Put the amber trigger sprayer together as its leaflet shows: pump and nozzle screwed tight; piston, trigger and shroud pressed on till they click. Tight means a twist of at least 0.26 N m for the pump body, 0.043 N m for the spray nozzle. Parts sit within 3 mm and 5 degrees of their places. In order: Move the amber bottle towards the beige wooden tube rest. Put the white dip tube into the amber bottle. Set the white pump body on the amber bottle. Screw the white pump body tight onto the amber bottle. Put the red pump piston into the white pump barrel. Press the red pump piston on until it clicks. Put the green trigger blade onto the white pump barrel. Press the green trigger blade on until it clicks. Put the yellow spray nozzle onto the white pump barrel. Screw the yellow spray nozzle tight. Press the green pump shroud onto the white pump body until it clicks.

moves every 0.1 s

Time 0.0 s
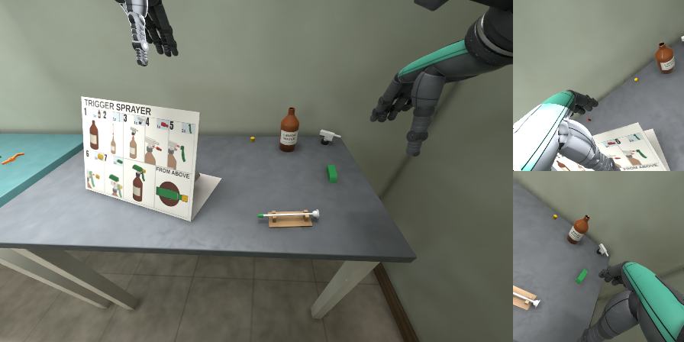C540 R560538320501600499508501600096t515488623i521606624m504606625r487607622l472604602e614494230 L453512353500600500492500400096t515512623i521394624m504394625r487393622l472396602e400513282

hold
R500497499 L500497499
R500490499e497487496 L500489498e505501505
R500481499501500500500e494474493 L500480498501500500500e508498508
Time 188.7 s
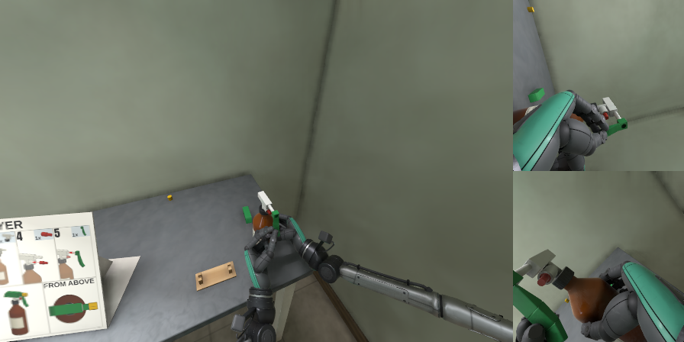C534 R508621344402509520520500598067t515508625i521591628m505589626r488589622l473588610e604581260 L511602326559443557567495426000t514460624i523450625m505445625r490457556l478458551e440612230

Rt502537493i499491500m500481497 L499500501498500500500
L499499502498500500500
L499499503498500499500
L499500503
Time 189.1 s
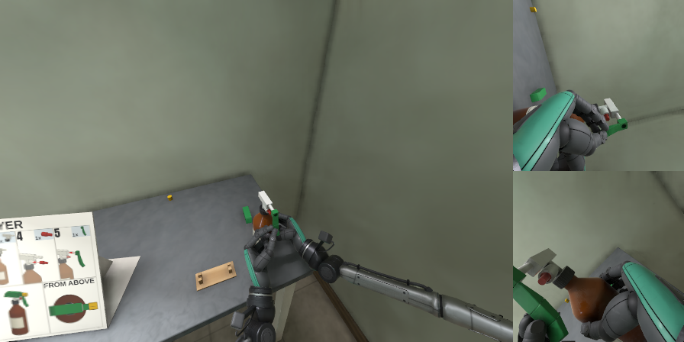C534 R508621344402509520520500598066t516508625i520590627m504589625r488589622l473588610e604581260 L511602327558444558567493426000t514460624i523450625m505445625r490457556l478458551e440612230

L498500504499500499500
L497500505
L497500505
L498500505
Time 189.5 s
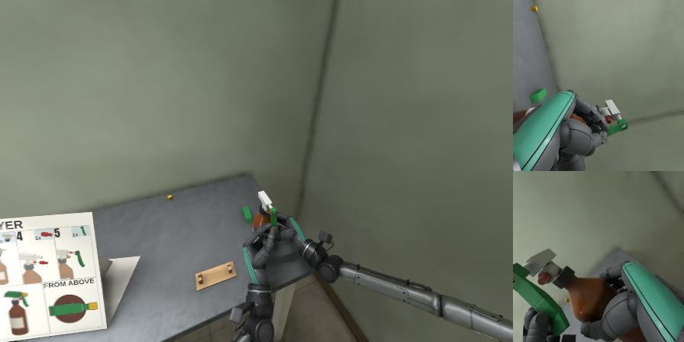C534 R508621344402509520520500598066t516508625i520590627m504589625r488589622l473588610e604581260 L510602329558443559567492426000t514460624i523450624m505445625r490457556l478458551e440612230

L498500505i500501500
L498500505
L498500504
L498500503
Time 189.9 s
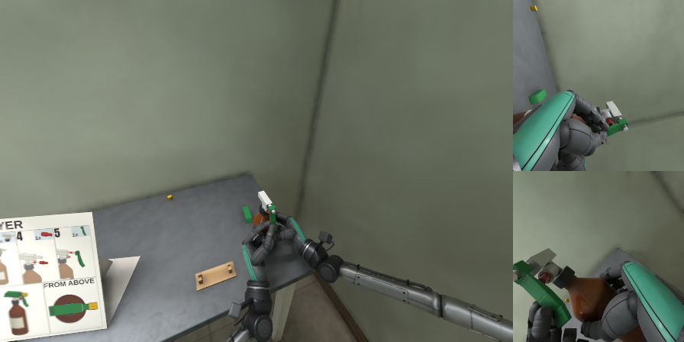C534 R508621344402509520520500598066t516508625i520590627m504589625r488589622l473588610e604581260 L510602331558444559567492426000t514460624i524450625m505445625r490457556l478458551e440612231

L499500502
L499500502t495487495i498506497
hold
hold
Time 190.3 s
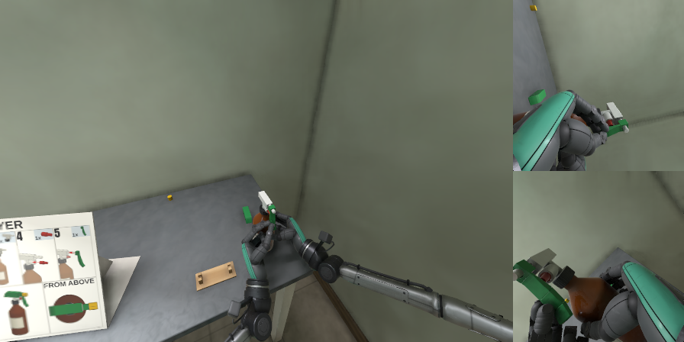C534 R508621344402509520520500598066t516508625i520590627m504589625r488589622l473588610e604581260 L509603331558444559567492426000t514461624i523452624m505445625r490457556l478458551e440612232

Li499503499
hold
Rt500536493 Lt497489496i499502499m500508496
Lt499496499i500501500m500503499
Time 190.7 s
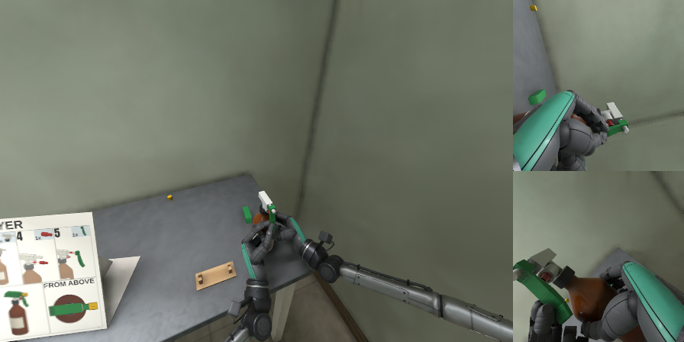C534 R508621344402509520520500598066t516508625i520590627m504589625r488589622l473588610e604581260 L509603331558444559567492426000t514461624i523452624m505445625r490457556l478458551e440612232

Lt500501500i500499500m500499500
Lt500501500i500499500m500499500
Lt499502500i500498500m500498500
L500499500t499502500i500497500m500498500
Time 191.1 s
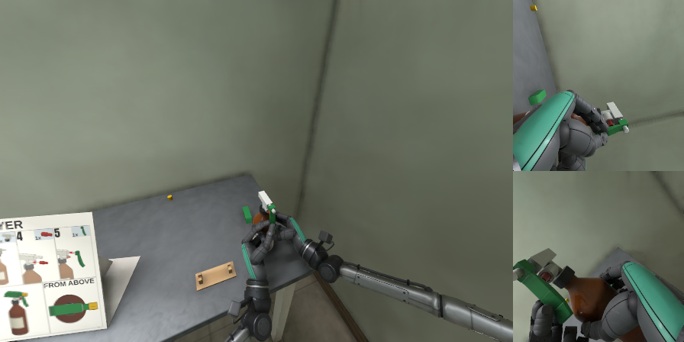C534 R508621344402509520520500598066t516508625i520590627m504589625r488589622l473588610e604581260 L509603331558444559567492426002t514463624i523450624m505443625r490457556l478458551e440612232

Lt500506500i501492500m500494500r500501501l500501501
Lt501506500i501489501m501494500r500500503l500500503
Li501491501m501496500r500502506l500501504
Li500494501r500501503
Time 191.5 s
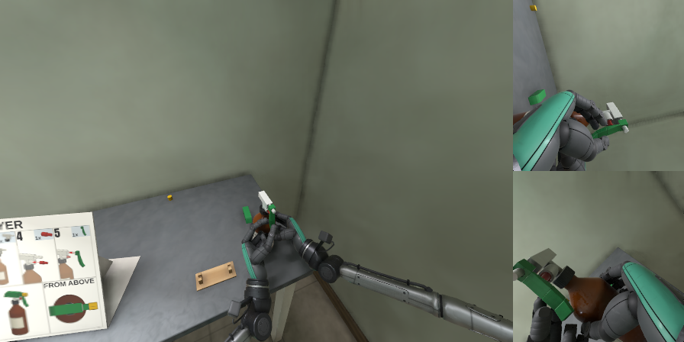C534 R508621344402509520520500598066t516508625i520590627m504589625r488589622l473588610e604581260 L509602331558444559567492426016t514469624i524439625m506437625r490458561l478459555e440612232

L499500499r501503504l501502504
L492499492r500502504l501502504
L484498484r500501503e480497489
L478495479r500500502l501500502e474495483
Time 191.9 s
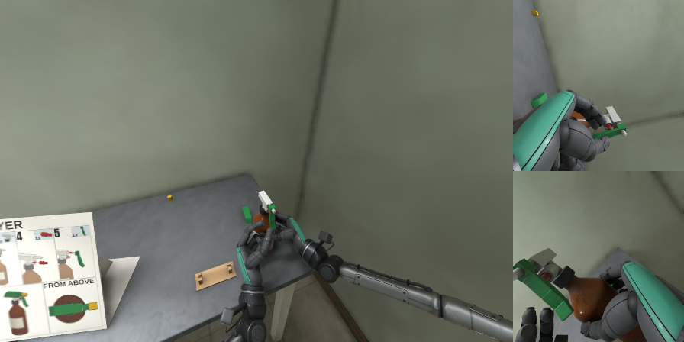C534 R508621344402509520520500598066t516508625i520590627m504589625r488589622l473588610e604581260 L505602327558444559567492426018t515469624i523437625m506437625r490461565l478461559e436611229

L478491478r500499501
L482490481r500499501
L487491486
Rt499536493 L493494493
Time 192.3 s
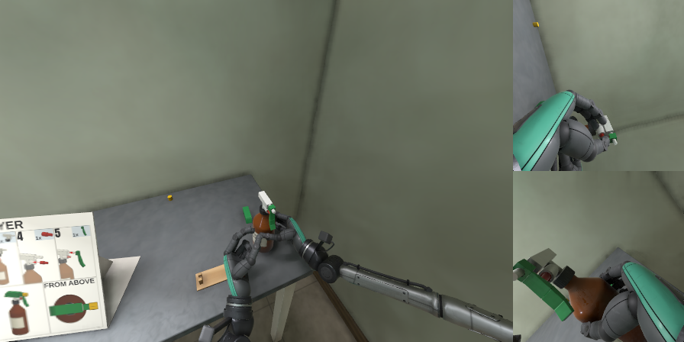C534 R508621344402509520520500598066t516508625i520590627m504589625r488589622l473588610e604581261 L498598320558444559567492426018t515469624i523437625m506437625r490460566l479461560e428609222

hold
hold
hold
Lt500502501i500497501
Lt500510502i499487503m500506496
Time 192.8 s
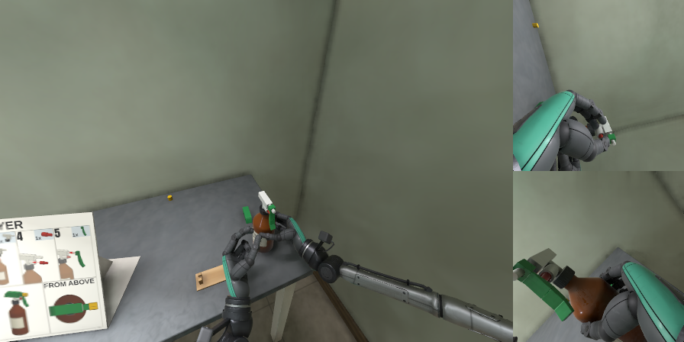C534 R508621344402509520520500598066t516508625i520590627m504589625r488589622l473588610e604581260 L498598320558444559567492426020t515471625i523435626m506437625r490460566l479461560e427609222

Lt500525502i498472502m499518477
Lt500535499i494466498m500519461
Lt501531497i495473496m500510460
Li494485496m501502479
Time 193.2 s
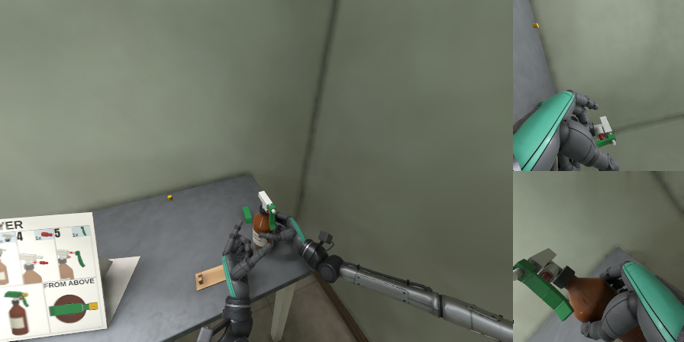C534 R508621344402509520520500598066t516508625i520590627m504589625r488589622l473588610e604581260 L498598320558444559567492426066t515508624i518397625m506457581r490460566l479461560e427609222

Lm501501492
Lt500503499m500500495
Lm500499496
L498497503499501502500t499496501i500501500
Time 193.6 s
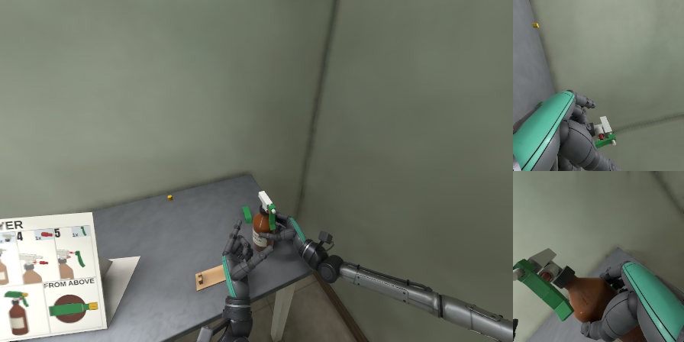C534 R508621344402509520520500598066t516508625i520590627m504589625r488589622l473588610e604581261 L498598320558444559567492426072t515512623i515394624m506457574r490460566l479461560e427609222

L494493507498504505500t499491503i500506502m500500499l500500499
L490490513497507510500t500497501i500502501l500501500
L488488518495509514500i500502501l500501500
L490488522494510518500l500500501
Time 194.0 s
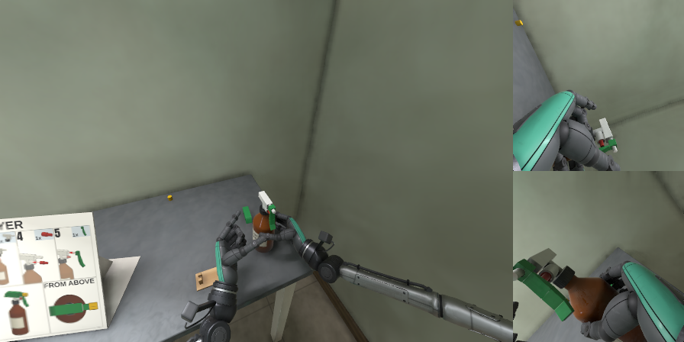C534 R508621344402509520520500598066t516508625i520590627m504589625r488589622l473588610e604581260 L495594326572457555560498420065t515508624i515398625m506457574r490460566l479462560e420606223

Rt498536493i500491501 L493490523493511521500m500500501l500499500
L496493520493510520500
L498496515494508516500
L500496511496507512500
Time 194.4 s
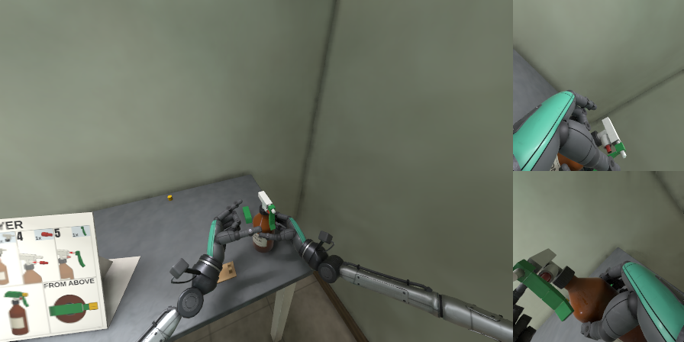C534 R508621344402509520520500598066t515508625i520590628m504589625r488589622l473588610e604581260 L494593333586482547548505413066t515508624i515398625m506457575r490460566l479461560e416605222

L502493509499506510500e544512481
L503496511497506510500e564514479
L505500514495505512500e560511492
L508503515494504511500e538507506
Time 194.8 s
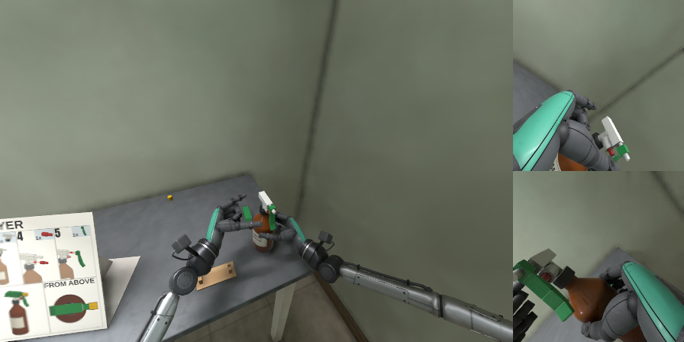C534 R508621344402509520520500598066t515508625i521590628m504589625r488589622l473588610e604581261 L496592338592497540540508409066t515508624i515398625m506457575r490460566l479461560e435609217

L510501512e521505510
L508501507499501502500
L505499502
hold
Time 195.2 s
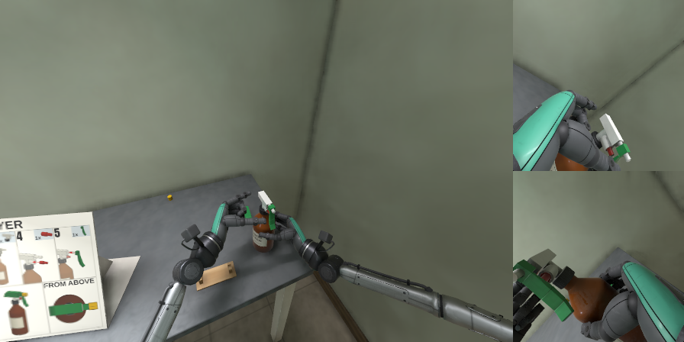C534 R508620344402509520520500598066t515508625i521590628m504589625r488589622l473588610e604581260 L499592340592501538538508408066t515508624i515398625m506457575r490460566l479461560e441611220

hold
hold
hold
L505501502
L511501503e503501505
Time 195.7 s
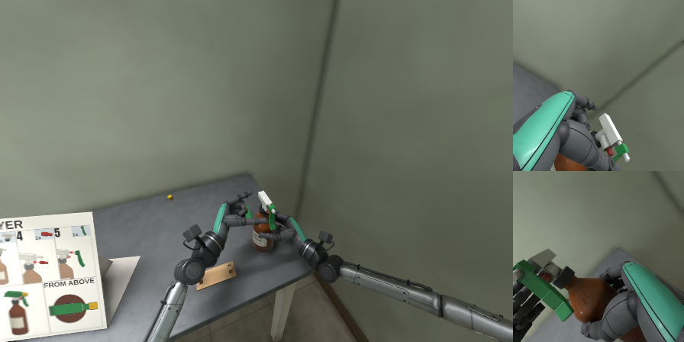C534 R508620344402509520520500598066t515508625i521590628m504589625r488589622l473588610e604581260 L500592341592501538538508408066t515508624i515398625m506457575r490460566l479461560e442611220

L514501505e504501507
L514501505501499500500e507501507
L512501505
L509500504
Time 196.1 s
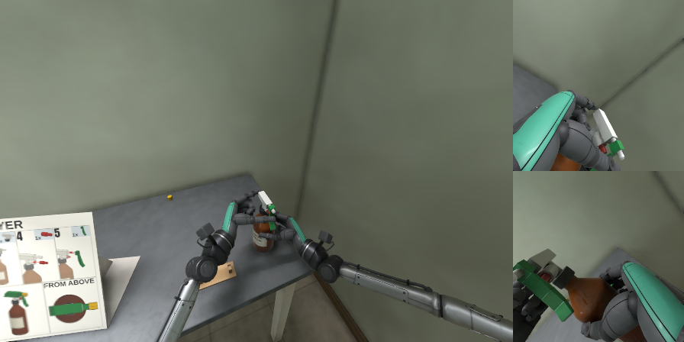C534 R508620344402509520520500598066t515508625i521590628m504589625r488589622l473588610e604581260 L505593343592500539539508408066t515508624i515398625m506457575r490460566l479461560e444611223

L505499502
hold
hold
Lt500497500i500502500
Lt500491500i500508500
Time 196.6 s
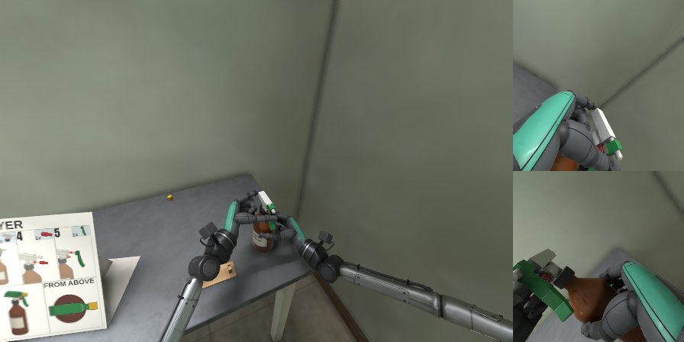C534 R508620344402509520520500598066t515508625i521590628m504589625r488589622l473588610e604581260 L506593343592500539539508408064t515507624i515399625m506457575r490460566l479461560e446611223

Lt500488500i500512500
Lt500489500i500512500
Lt500496501i500506501m500500499
Lt501483501i501519501m500500497r500500498l500500498
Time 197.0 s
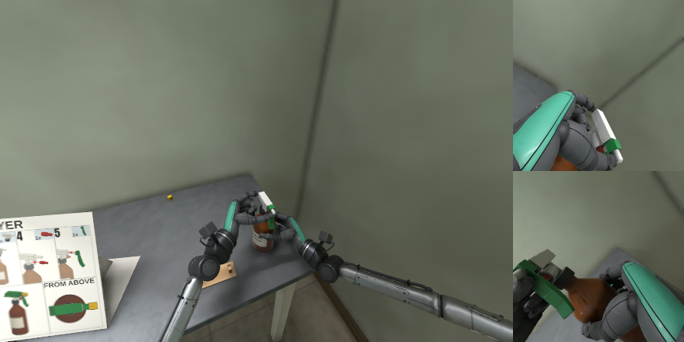C534 R508620344402509520520500598067t514508625i521590628m504589625r488589622l473588610e604581260 L506593343592500539539508408049t514496625i515408625m506457575r490460566l479461560e446611223

Lt502468498i502534498r500500497l501500497
Lt503464496i503538496m500500497r500500497
Lt502463494i503539494m500500497r500500497l501499497
Lm500500497r500500497
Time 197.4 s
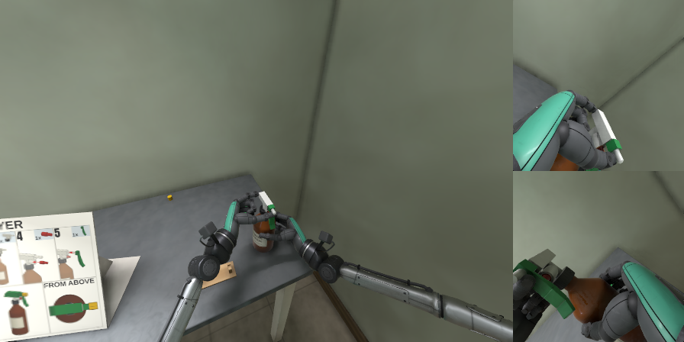C534 R508620344402509520520500598067t514508625i521590628m504589625r488589622l473588610e604581260 L506593343592500539539508408045t515494625i515411626m506457570r490460562l479460556e446611223

Lm500500497r500500497l500500498
Lm500500497r500500497l500500498
hold
Rt501537493i500492501 Lt501473497i502530497m500500498l500500499
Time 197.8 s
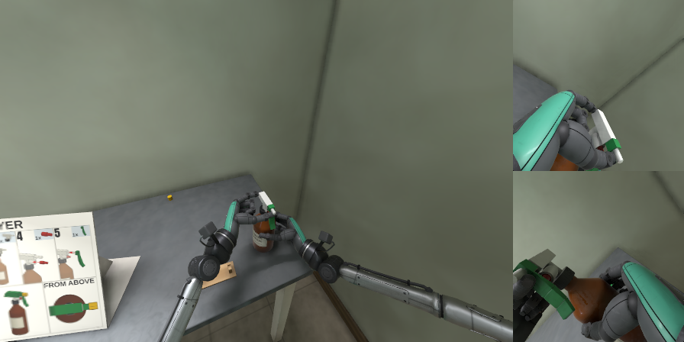C534 R508620344402509520520500598067t514508625i521590628m504589625r488589622l473588610e604581260 L506592343592500539539508408045t515493625i515411626m506457567r490460559l479460553e446611223

Lt501491500i501510500m500500501r500500501l500500501
Lt500501500i500499500
Lt500501500i500499500
Lt500502500i500499500
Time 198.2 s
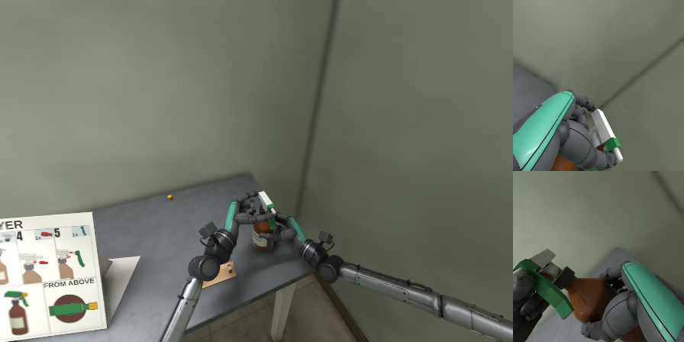C534 R508620344402509520520500598067t515508625i521590628m504589625r488589622l473588610e604581260 L506593343592500539539508408048t515495625i515407626m506457568r490460560l478460554e446611223

Lt500502500i500499500
Lt500507500i500496500m500500501r500500501l500500501
Lt500510500i500494500m500500504r500500503l501501502
Li500495500m500500505r500500504l501501504
Li500499500m500500504
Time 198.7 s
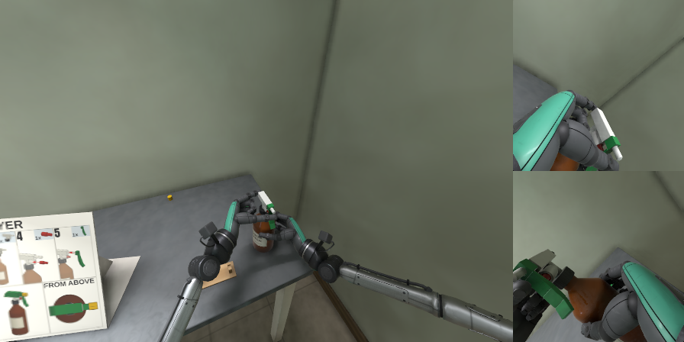C534 R508621344402509520520500598067t515508625i521590628m504589625r488589622l473588610e604581260 L506593343592500539539508408061t514505625i515400626m506457571r490460563l479461557e446611223

Rt500528496i500494500m500486498r500495500 L499500500m500500503r500500502l500500502
Rt500510500i500498500m500495500r500498500l500501500 L492500497r500500502l500500502
Rt500499500i500501500m500501500r500501500 L485500494i500499500
Rt500499500i500502500m500501500r500501500l500501500 L480500491
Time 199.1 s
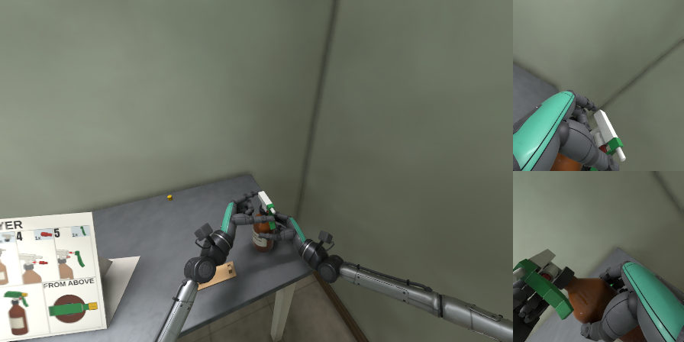C534 R508621344402509520520500598069t515506625i521591628m504590625r488590622l472589609e604581260 L503593342592500539539508408062t514505625i515401626m506457574r490460565l479461560e442611222

Rt500499500i500502500m500502500r500502500l500502499 L478499491
Rt500499500i500502500m500502500r500503500l500502499 L481499492t500501500
R502500499t500498500i500502500m500503500r500504500l500504499 L486500494
R511499498t500498500i500501500 L493500497
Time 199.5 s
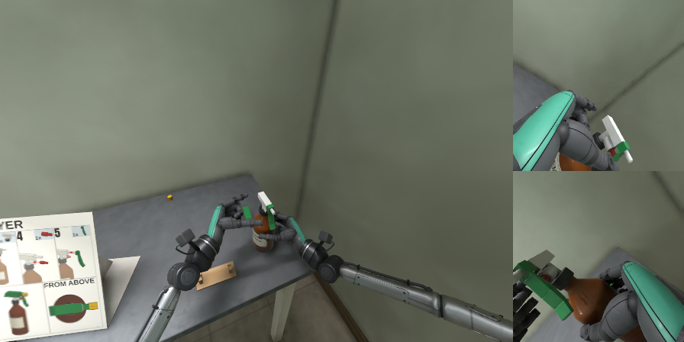C534 R508621344402509520520500598075t515504625i521594627m504592625r488593622l473588609e604581260 L496593338592500539539508408063t514506625i515400626m506457574r490460566l479461560e434610219

R522498496t500496500i500501500m500503500r500502500l499506498
R530497494t500495500i500503499l499505498
R533497493r500501500l500505498
R528496494i500505498
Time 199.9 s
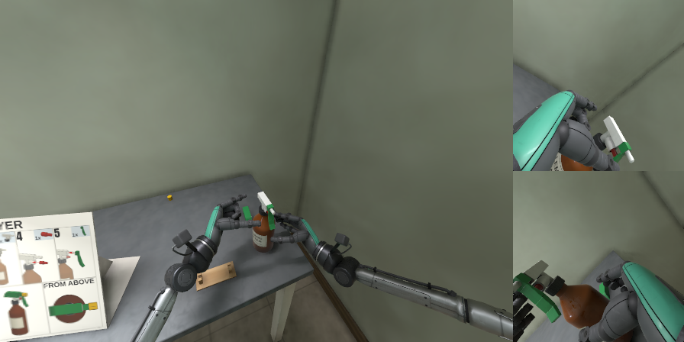C534 R519620342402509520520500598081t515498625i521594627m504595625r488595622l472594608e610576257 L495593338592500539539508408063t514506625i515400626m506457574r490460566l479461560e433609219

R520498496i500503498e510487496
R510499498i500505498e505492500
Ri500501498
hold
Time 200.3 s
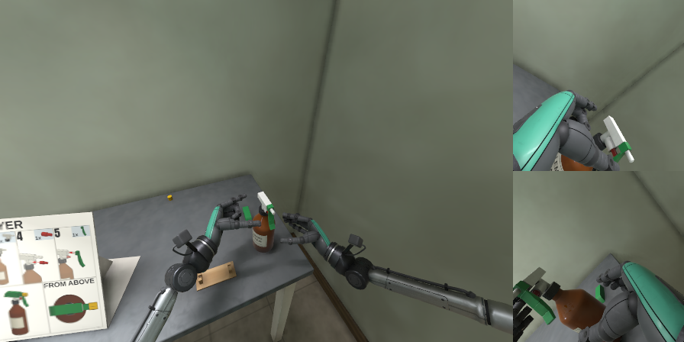C534 R524619341402509520520500598082t515498625i521595627m504595625r488596622l473596606e613572256 L495593338592500539539508408063t514506625i515400626m506457574r490460566l479461560e433609219

hold
hold
Rt500499500i501502500m500501500r500499500
Rt500496500i501505500m501504500r500482498l500492503
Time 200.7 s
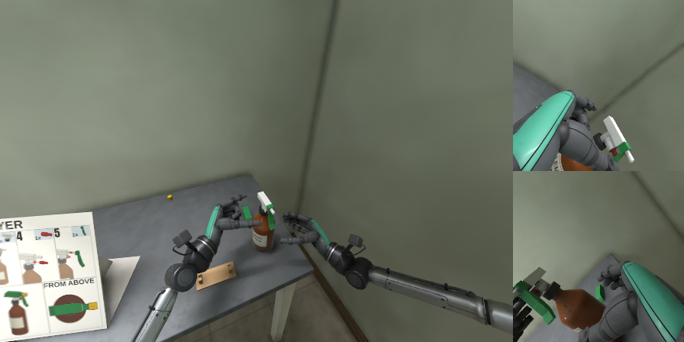C534 R524619341402509520520500598084t515497625i521597626m504596625r488594622l473596607e613572256 L495593338592500539539508408063t514506625i515400626m506457574r490460566l479461560e433609219

Rt500493499i502508499m501507500r501454481l503466501
Rt500492498i502508499m502509500r502449456l507445480
Rm501507500r502469451l506456455
Rr501491471l502482455
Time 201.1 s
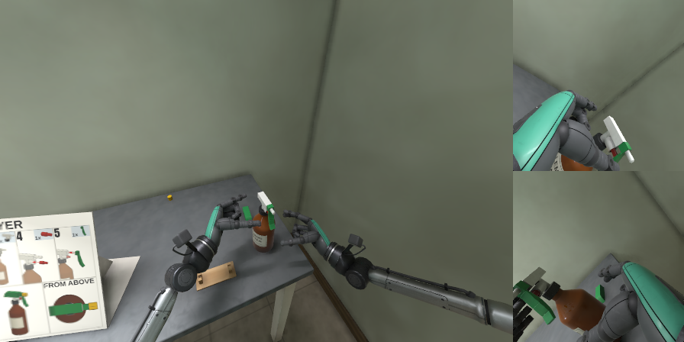C534 R524619341402509520520500598096t515489623i523606624m506606626r490540573l479537575e613572256 L495593338592500539539508408063t514506625i515400626m506457574r490460566l479461560e433609219

hold
Rr500500498l500501495
Rr500500498l501500498
Rr500500498
Rr500500498
Rr500500498
hold
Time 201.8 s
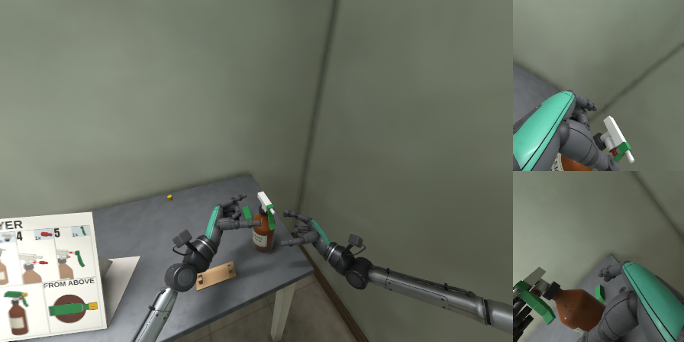C534 R524619341402509520520500598096t515488623i523606624m506606626r490540567l479539560e613572256 L495593338592500539539508408063t514506625i515400626m506457574r490460566l479461560e433609219

Rr500501499
Rr500501499
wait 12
Re500505495
Re499509490
R501500499e499511488
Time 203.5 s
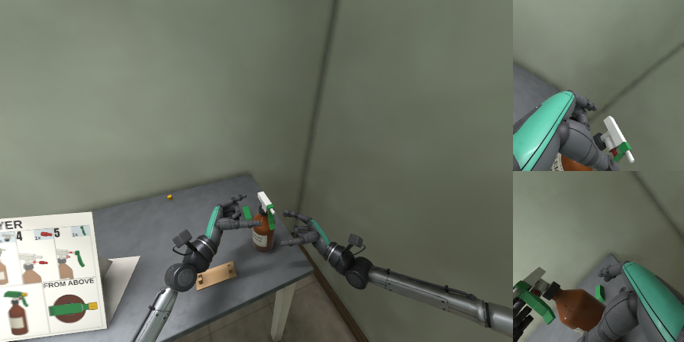C534 R524619340402509519520500598096t515488623i523606624m506606626r490540566l479539560e613574254 L495593338592500539539508408063t514506625i515400626m506457574r490460566l479461560e433609219

Rt500504501i500496501m500499500e498510489
R501495502500500499500t500512501i500490501m500494499e500507491 L501493501498500501500
R503487505499500497500t500517502i500486501m500488500e504498495 L502483504495499503500e536504499
R506476509497499495500t500514501i500488500m500488500e509488498 L504470509491498507500e549505508
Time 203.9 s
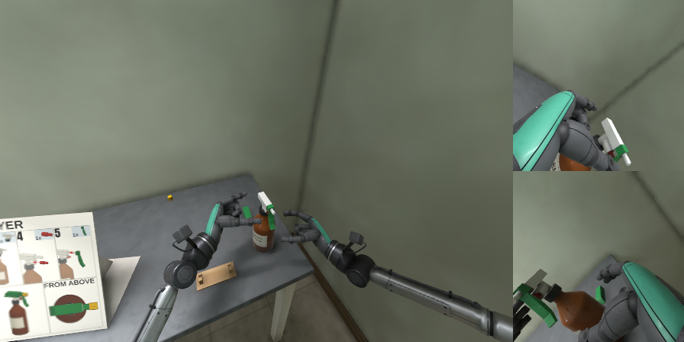C534 R525617341402511519519501598082t515500624i523595626m506599625r490540566l479539560e613576251 L496590339592503539539506408063t514506625i515400626m506457574r490460566l479461560e440610218

R508466513496498493500t500512500i500489500m500487500e512479501 L505459513487496510500e546504526
R511461518495500492500t500510500i500489500m500488500e512476503 L506453517486493513500e534503544
R515461522494502491500t500511500i500489500m500488500e510478503 L507452519488490514500e519501560
R518467520494505493500t500510500i500489500m500488500 L506458516492490512500e507498558
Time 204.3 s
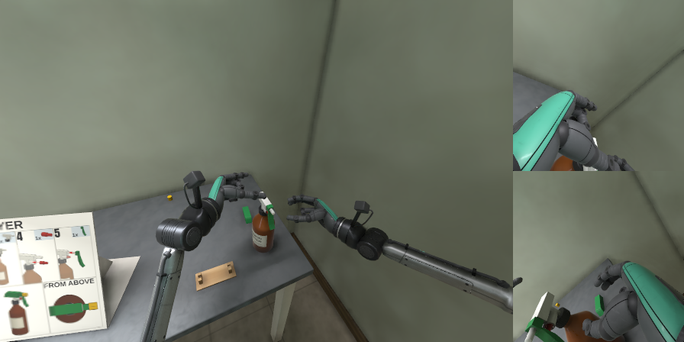C534 R529603348404523518520505598053t515514625i523580626m506583625r490540566l479539560e617568251 L498573345586524544546498411063t514506625i515400626m506457574r490460566l479461560e453611234

R522477516494509495500t500509500i500490500m500488500 L504469511495492509500e499496546
R525485511495511497500t500502500i500495500m500495500 L504477507498493507500e496495536
R531483507496514497500t500503500i500497500m500495500 L505481505499494506500e496494531
R536477502497516497500t501503499i500497499m500498499 L505484504499496505500e498494526
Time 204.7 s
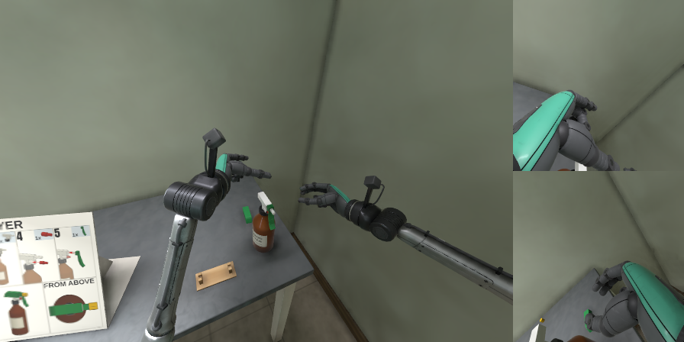C534 R540595354410530530535511593036t515521625i523571626m506573625r490540566l479539560e617573244 L500562349578535552556499417063t514506625i515400626m506457574r490460566l479461560e453609251

R538472496499517496500t501511498i500493499m500494499r500500497l500501498 L503490503499497504500e499495518
R536468491500516496500t500503500i500498500m500499500r500500499l500501500 L501496502
R532465487501514496500t500507499i500498500m500497500r500500498l500500499
R529463486502512496500t500495501i500504501m500502501r500500501l500499501 L500499500
